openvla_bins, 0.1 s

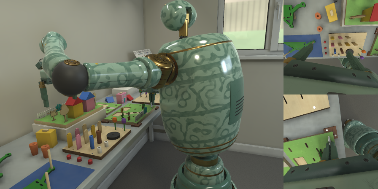R 65 53 1325, 4 97 25, 92 6 -39, 3. L -312 21 823, 4 97 25, 62 -23 75, 110. Base. Camera 420, -5 -97 -25

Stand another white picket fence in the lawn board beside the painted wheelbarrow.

128 130 128 128 128 128 0 128 128 128 128 128 128 255 128 128 128
